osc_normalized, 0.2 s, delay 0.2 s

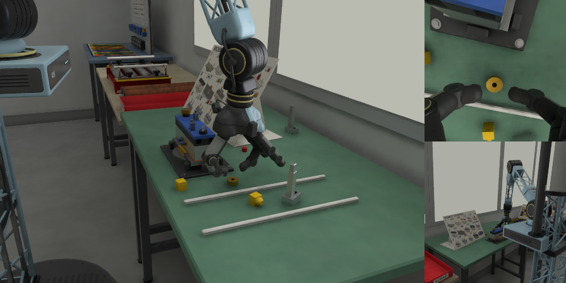R 595 -248 36, -3 8 -100, 95 31 0, 36, tips 0 -31 158, 30 122 159, 0 29 160, -30 124 157. Base. Camera 371 -1009 423, 20 91 -36, 98 -21 1

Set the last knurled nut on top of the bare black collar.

[0.001, 0.000, -0.051, 0.000, 0.000, 0.000, 0.52, 0.000, 0.000, 0.000, 0.000, 0.000, 0.000, 0.000, 0.000, 0.000, 0.000, 0.000, 0.000, 0.000, 0.000, 0.000]
